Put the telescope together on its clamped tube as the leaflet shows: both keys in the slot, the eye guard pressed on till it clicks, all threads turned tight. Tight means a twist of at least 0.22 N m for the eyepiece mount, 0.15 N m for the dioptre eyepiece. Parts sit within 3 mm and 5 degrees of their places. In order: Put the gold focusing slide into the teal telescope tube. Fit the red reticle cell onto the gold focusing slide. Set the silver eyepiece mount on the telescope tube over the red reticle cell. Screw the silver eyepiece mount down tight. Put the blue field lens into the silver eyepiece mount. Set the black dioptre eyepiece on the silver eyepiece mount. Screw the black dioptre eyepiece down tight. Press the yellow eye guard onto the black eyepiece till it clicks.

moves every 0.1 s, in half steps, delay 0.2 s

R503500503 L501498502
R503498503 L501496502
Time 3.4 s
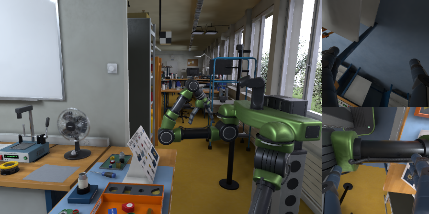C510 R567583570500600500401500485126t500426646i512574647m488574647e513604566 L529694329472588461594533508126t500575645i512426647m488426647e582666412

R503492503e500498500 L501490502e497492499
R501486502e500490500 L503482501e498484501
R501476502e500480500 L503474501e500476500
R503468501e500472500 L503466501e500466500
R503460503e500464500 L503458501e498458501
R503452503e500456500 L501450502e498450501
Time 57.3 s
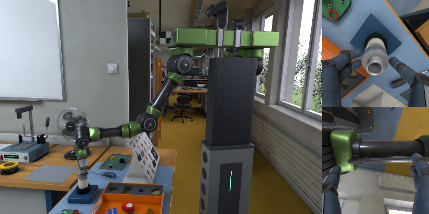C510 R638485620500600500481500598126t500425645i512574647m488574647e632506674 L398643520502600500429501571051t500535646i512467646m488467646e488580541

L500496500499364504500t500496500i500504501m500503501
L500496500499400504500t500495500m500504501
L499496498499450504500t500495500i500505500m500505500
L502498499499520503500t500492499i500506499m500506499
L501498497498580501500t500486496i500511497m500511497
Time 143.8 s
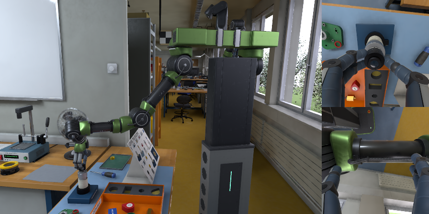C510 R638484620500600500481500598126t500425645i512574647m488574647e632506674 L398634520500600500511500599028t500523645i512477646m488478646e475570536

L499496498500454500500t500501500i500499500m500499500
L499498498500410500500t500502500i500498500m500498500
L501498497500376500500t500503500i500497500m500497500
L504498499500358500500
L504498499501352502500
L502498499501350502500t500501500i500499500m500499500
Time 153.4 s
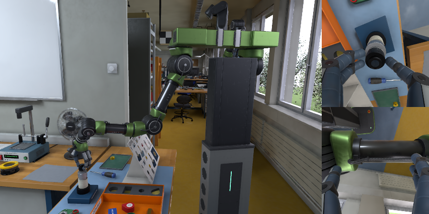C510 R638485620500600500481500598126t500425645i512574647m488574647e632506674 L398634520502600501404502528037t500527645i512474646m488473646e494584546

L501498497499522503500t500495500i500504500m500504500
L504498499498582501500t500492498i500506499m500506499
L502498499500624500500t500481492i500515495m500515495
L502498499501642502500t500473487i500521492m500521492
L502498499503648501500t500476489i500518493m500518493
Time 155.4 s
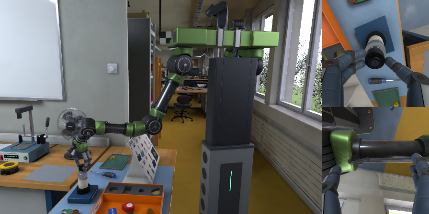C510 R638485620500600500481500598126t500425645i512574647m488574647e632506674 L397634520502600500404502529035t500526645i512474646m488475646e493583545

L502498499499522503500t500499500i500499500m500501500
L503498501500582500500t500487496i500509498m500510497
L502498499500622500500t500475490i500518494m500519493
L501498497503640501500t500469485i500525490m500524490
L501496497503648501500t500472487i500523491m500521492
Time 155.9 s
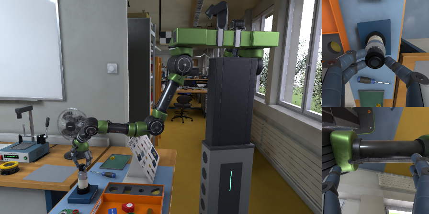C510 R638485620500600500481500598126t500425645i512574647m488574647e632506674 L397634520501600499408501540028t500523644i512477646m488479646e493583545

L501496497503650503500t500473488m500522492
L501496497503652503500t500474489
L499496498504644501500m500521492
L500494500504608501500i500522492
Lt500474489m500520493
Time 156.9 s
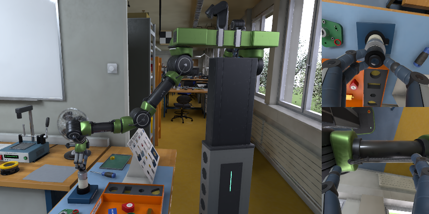C510 R638485620500600500481500598126t500425645i512574647m488574647e632506674 L399634520500600500508500600026t500523644i512477646m488482645e476571536

L494494500501506502500t500501500i500501500m500501500
Lt500502500i500499500m500499500
Lt500502500i500498500m500498500
L496490499498504507500t500503500i500497500m500498499
L498480501496502514500t500505500i500496500m500493499
L505464509495502518500t500506501i500496500m500493500
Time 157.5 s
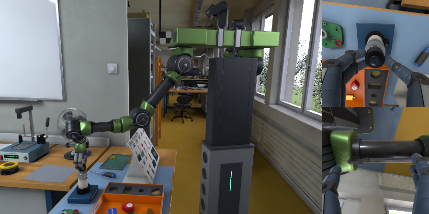C510 R638484620500600500481500598126t500425645i512574647m488574647e632506674 L398634520499600500510500599033t500526644i512474647m488477646e475571536

L509442522495500518500t500503501m500493500
L513450553498496507500t500499501i500501500m500499501
L513478588504492492500
L514512617507490483500
L513534632507490481500
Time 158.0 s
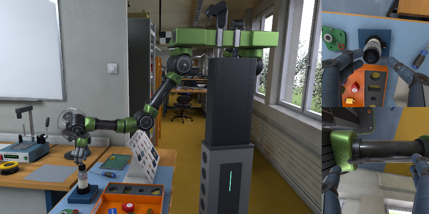C510 R638485620500600500481500598126t500425645i512574647m488574647e632506674 L398626525490599497509504599042t500530645i512471647m488470646e482577541

L513542639504490486500m500501500
L516542642502488493500
L518540641502488499500
L520540643503488501500
L520540643503488501500
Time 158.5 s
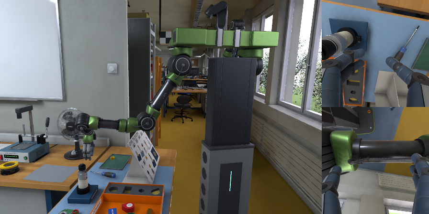C510 R637484620500600500481500598126t500425645i512574647m488574647e632506674 L400633552500600499502501600040t500529645i512472647m488472647e485580552

L518542641503488501500
L516544642500488500500
L516544642500488500500
L518542641500488500500
L518542641503488501500
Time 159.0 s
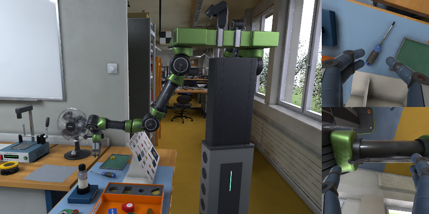C510 R638485620500600500481500598126t500425645i512574647m488574647e632506674 L403641578500600500495500600039t500529645i512472647m488472647e490583560

L518540641503488501500
L518540641503490501500
L518540641501490502500
L518540641501488502500
L518542641501488502500
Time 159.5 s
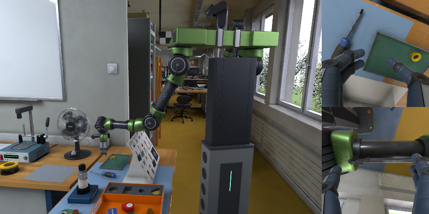C510 R638485620500600500481500598126t500425646i512574647m488574647e632506674 L406650607501600500487501599039t500529645i512472647m488472647e491583569

L516540637503488501500
L515534621503490501500
L514526596503492501500
L510516564
L507508536
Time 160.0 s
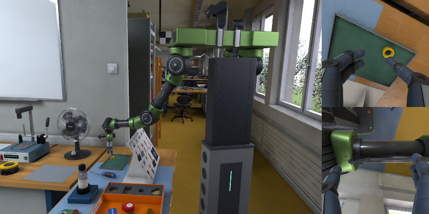C510 R638485620500600500481500598126t500425646i512574647m488574647e632506674 L409659637501600500478501598039t500529645i512472647m488472647e486578583

hold
L503498503
hold
hold
hold
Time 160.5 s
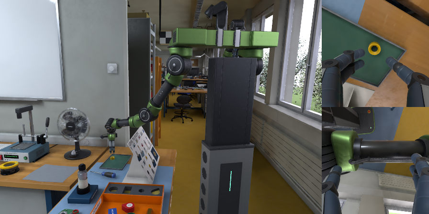C510 R638484620500600500481500598126t500425646i512574647m488574647e632506674 L410661643500600500477500597039t500529645i512472647m488472647e485577586

hold
L501518497
L501538497
L501558497
L501566497t500496500i500504500m500505500
L502560499t500495500i500505500
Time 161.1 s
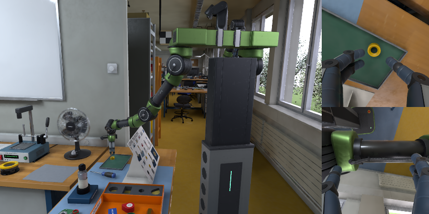C510 R638485620500600500481500598126t500425646i512574647m488574647e632506674 L410666643500600500477500597039t500529645i512472647m488472647e482574587

L503546497t500495500i500505500m500505500e424418545
L505526496t500495500i500505500m500505500e440432536
Lt500495500i500505500m500505500e465456522
L506500494t500495500i500505500m500505500
Lt500495499i500504499m500505499
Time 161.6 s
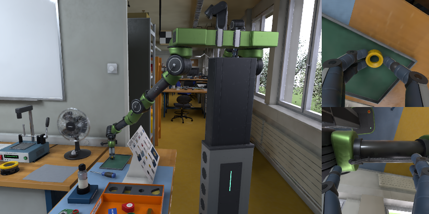C510 R638485620500600500481500598126t500425646i512574647m488574647e632506674 L409675644500600500477500597026t500522646i512479647m488479647e470562594

Lt500483493i500513495m500513495
Lt500472486i500521491m500521491
L502494499t500470484i500523490m500523490e522524491
L504480499t500470485i500524490m500524490e552558473
L506468498t500472486
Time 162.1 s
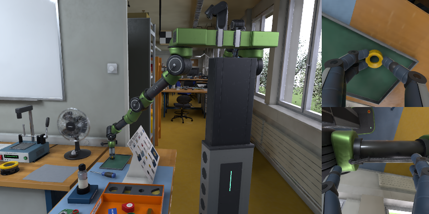C510 R638485620500600500481500598126t500425646i512574647m488574647e632506674 L409675643500600500477500597022t500519644i512480646m488480646e470562594

L505458496
L502444487
L495422472
L486410444
L477418409
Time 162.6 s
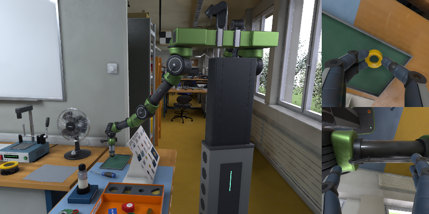C510 R638484620500600500481500598126t500425646i512574647m488574647e632506674 L409667642500600500477500597022t500519644i512480646m488480646e482574587

L468436380
L463450363
L459456358
L459458358
L461458357
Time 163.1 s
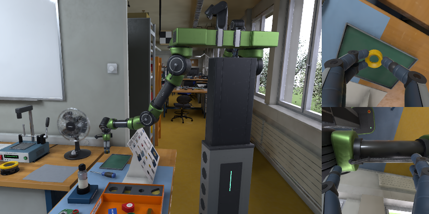C510 R638484620500600500481500598126t500425646i512574647m488574647e632506674 L404655623500600501477499597022t500519644i512480646m488480646e487580577

L463456358
L467454357
L474454357
L479452355
L488450355
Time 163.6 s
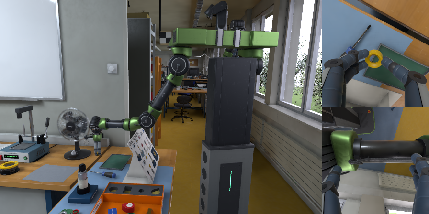C510 R638485620500600500481500598126t500425646i512574647m488574647e632506674 L395646595500600501477499597022t500519644i512480646m488480646e485580567

L494446355
L500444355
L507442357
L512442358
L515444357
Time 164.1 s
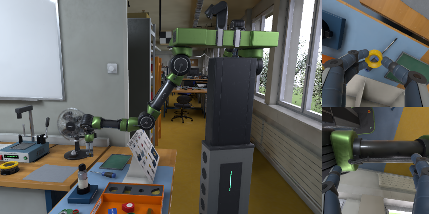C510 R638484620500600500481500598126t500425646i512574647m488574647e632506674 L393635563500600501477499597022t500519644i512480646m488480646e483579555

L517448356
L517458356
L515472357
L515484369
L514496393
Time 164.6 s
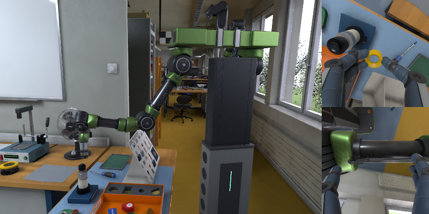C510 R638484620500600500481500598126t500425645i512574647m488574647e632506674 L396626535500600501477499597022t500519644i512480646m488480646e482577544

L510500426
L508502458
hold
hold
hold
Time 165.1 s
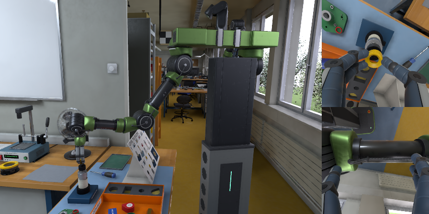C510 R638484620500600500481500598126t500425645i512574647m488574647e632506674 L397626520500600501477499597022t500519644i512480646m488480646e480574537

hold
L504508499t500473487i500525489m500525489
L506516498
L506520500
L504518501
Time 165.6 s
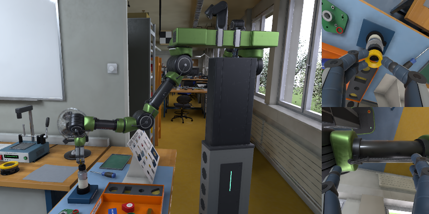C510 R638484620500600500481500598126t500425645i512574647m488574647e632506674 L397627520500600500477500597022t500519644i512480646m488480646e480574537

L504516501
L502516499
L504516499
L504518499
L504524499
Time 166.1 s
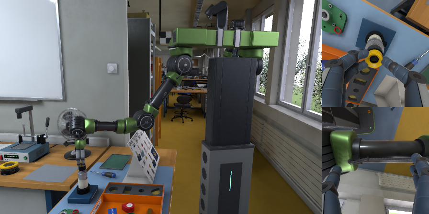C510 R638484620500600500481500598126t500425645i512574647m488574647e632506674 L398630520500600500477500597022t500519644i512480646m488480646e481575538

L502528499
hold
Lt500471486i500523491m500523491
hold
hold
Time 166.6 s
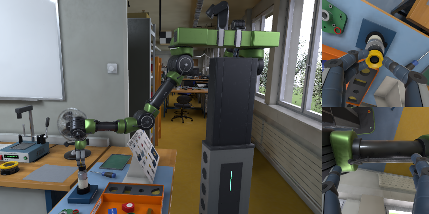C510 R639485620500600500481500598126t500425645i512574647m488574647e632506674 L398631520499600500477500597022t500520644i512481645m488481645e480574538

L502514499
L502504499
L502496499
L502490499
L504488499
hold
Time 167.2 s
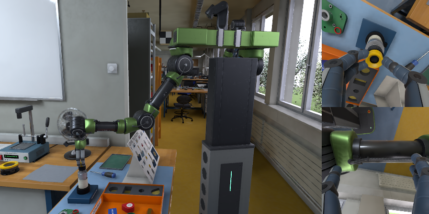C510 R638485620500600500481500598126t500425645i512574647m488574647e632506674 L398630520500600500477500597022t500520644i512480646m488481646e480575538

L504490499
hold
hold
hold
L504492499t500485494i500513496m500513496
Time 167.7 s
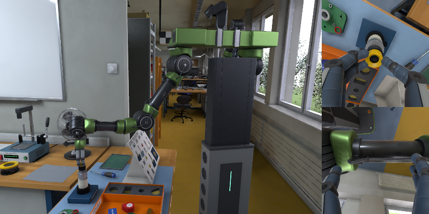C510 R638484620500600500481500598126t500425645i512574647m488574647e633506674 L398630520500600500477500597022t500519644i512480646m488480646e481575538

L504494499t500501500i500501500m500501500
L504496499t500501500i500499500m500499500
hold
L504496499t500500499i500499499m500499499
L502488499t500502499i500498499m500498499
L504466501t500512500i500488500m500488500
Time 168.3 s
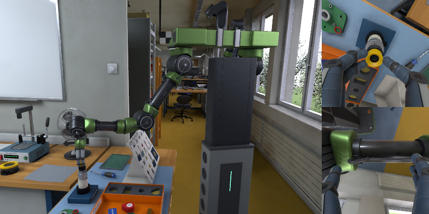C510 R638484620500600500481500598126t500425645i512574647m488574647e633506674 L398629520500600500477500597027t500522645i512478646m488478646e481575538

L506444506499500503500t500522501i500477500m500480500
L519432526497500505500t500526501i500474500m500475500
L530428547497500509500t500527501i500474500m500473500
L539430563497500511500t500527500i500475500m500475500
L541434569497500511500t500522501i500477500m500474500
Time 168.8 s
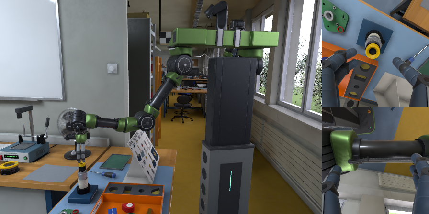C510 R638484620500600500481500598126t500425645i512574647m488574647e632506674 L399620523498600499477500597082t500550646i512450647m488452647e483577540

L538446561499500509500i500484500
L530458549498500507500t500508499
L520474529499500504500t500504499i500498500
hold
hold
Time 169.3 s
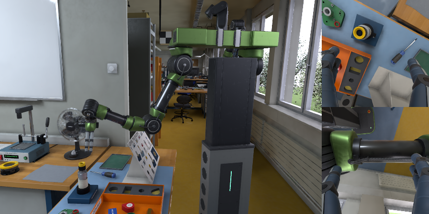C510 R638485620500600500481500598126t500425645i512574647m488574647e632506674 L405610535491600497477501597126t500573646i512426647m488426647e491582546

hold
hold
hold
hold
hold
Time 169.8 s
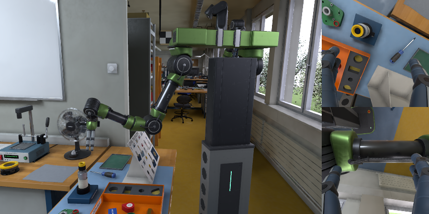C510 R638484620500600500481500598126t500425645i512574647m488574647e632506674 L406609536491600497477501597126t500575645i512426647m488426647e492583546

hold
hold
hold
hold
hold
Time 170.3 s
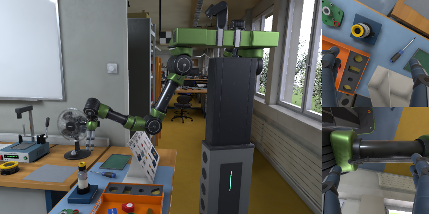C510 R638484620500600500481500598126t500425645i512574647m488574647e632506674 L406609536491600497477501597126t500575645i512426647m488426647e492583546

done
